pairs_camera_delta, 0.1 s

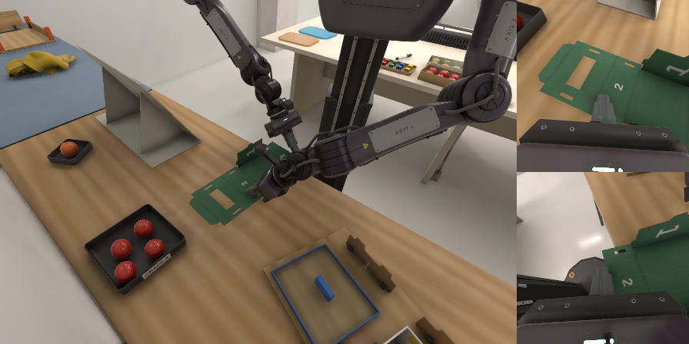R 122 -72 874, 44 88 19, -81 48 -34, 0. L -20 54 748, -60 36 71, 42 -62 66, 0. Base. Camera 1373, 2 -72 -69

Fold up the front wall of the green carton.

R: position x=-4 y=-5 z=-12 rotation rx=-0.6 ry=-0.6 rz=+0.6 | L: position x=+2 y=+2 z=+3 rotation rx=+0.1 ry=+0.5 rz=-0.4 grip=+1 | base forward=+0 left=+0 turn_left=+0.0
